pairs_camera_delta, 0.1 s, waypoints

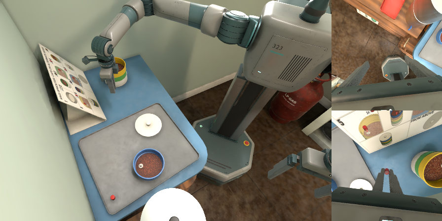R -273 -111 993, -6 58 81, -2 -81 58, 17. L 394 224 587, -6 58 82, -92 -34 18, 128. Base. Camera 902, 6 -58 -81

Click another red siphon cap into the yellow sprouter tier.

R: position x=-26 y=-115 z=+51 rotation rx=+0.4 ry=+0.1 rz=+0.0 grip=-17 | L: position x=+0 y=+0 z=+0 rotation rx=-0.1 ry=+0.0 rz=+0.0 | base forward=+0 left=+0 turn_left=+0.0
